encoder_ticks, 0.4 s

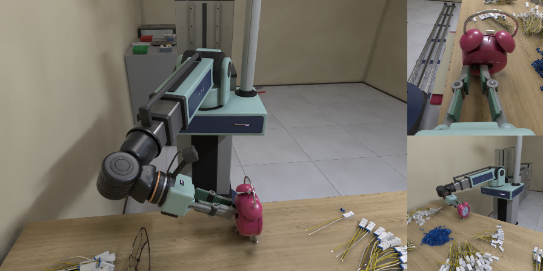R joints 16 83 61 32 62 -106 67, 560 51 56, -7 91 -42, 99 13 11, 17. Torso joints 480. Base. Camera 958 10 453, -87 -1 -49, -1 100 0
2235,2990,61,32,2752,845,2816,17,480,0,0,2048

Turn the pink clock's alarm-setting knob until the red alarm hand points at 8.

2235,2990,61,32,2752,846,2815,9,480,0,0,2048
